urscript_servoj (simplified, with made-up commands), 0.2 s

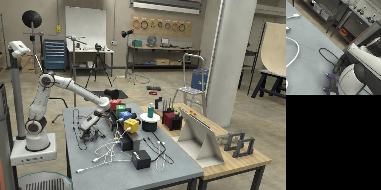R joints 16 10 109 -48 110 124, 418 -167 1, 9 1 -100, -98 -15 -9, 5, tips 24 47 154, 25 86 156, 9 62 105, -14 57 93, -31 56 84. Torso joints 309. Base. Camera 190 -1573 836, 38 87 -31, 92 -38 8
servoj([0.2716, 0.1824, 1.8994, -0.8387, 1.9137, 2.1600])
rq_move(245)
set_thumb([0.024, 0.047, 0.154])
set_index([0.025, 0.086, 0.156])
set_middle([0.009, 0.062, 0.105])
set_ring([-0.014, 0.057, 0.093])
set_little([-0.031, 0.056, 0.084])
set_torso([0.309])
set_base([0.000, 0.000, 0.0000])

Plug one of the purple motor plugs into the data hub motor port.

servoj([0.2864, 0.1816, 1.9048, -0.8441, 1.9446, 2.1683])
rq_move(243)
set_index([0.025, 0.087, 0.156])
set_middle([0.009, 0.062, 0.106])
set_ring([-0.014, 0.057, 0.094])
set_little([-0.030, 0.056, 0.084])
set_base([0.000, 0.000, 0.0003])
